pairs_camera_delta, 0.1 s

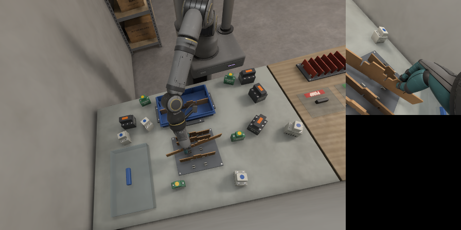R 59 131 692, 17 46 87, 18 85 -49, 0, tips 12 32 104, 18 43 106, 4 46 104. Base. Camera 773, -17 -46 -87

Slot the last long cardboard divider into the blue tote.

position x=-12 y=-44 z=-21 rotation rx=+0.1 ry=+0.0 rz=+0.0 thumb thumb_x=+2 thumb_y=+7 thumb_z=-2 index index_x=+0 index_y=-2 index_z=-1 middle middle_x=+0 middle_y=-1 middle_z=-1
